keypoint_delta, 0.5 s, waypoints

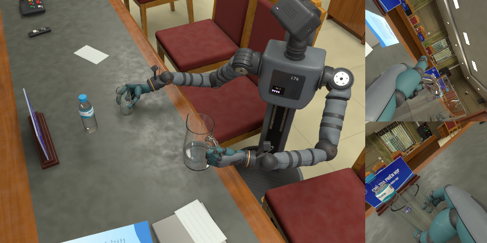R -268 1046 1138, -49 34 -80, -85 -1 52, 42, tips 15 13 124, 23 69 126, 5 71 126, -10 42 56, -22 42 51. L 81 946 825, -70 -20 68, 70 -5 71, 0, tips 54 -100 78, 22 -47 73, 5 -47 65, -12 -48 68, -30 -52 76. Camera 1101, -1 72 70, 100 1 0

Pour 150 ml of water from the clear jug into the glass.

R500493500487500507513501491t503539490i498477493m500477491r500499500l500500500 L499495502500498500499498500t501500500i501501496m500500497r500500497l500501498
